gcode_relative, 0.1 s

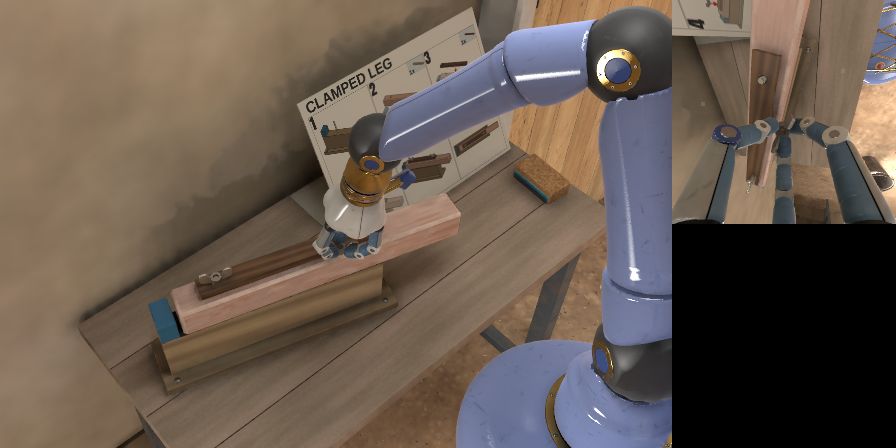R 496 52 215, 22 3 -97, -77 62 -15, 13, tips 0 -16 146, 11 7 146, -13 7 145. Base. Camera -43 581 1153, 47 -45 -76, -70 -71 -1

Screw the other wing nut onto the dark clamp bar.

G91 G1 X5.9 Y-13.1 Z4.3 A-1.2 B3.1 C4.3 S0.0
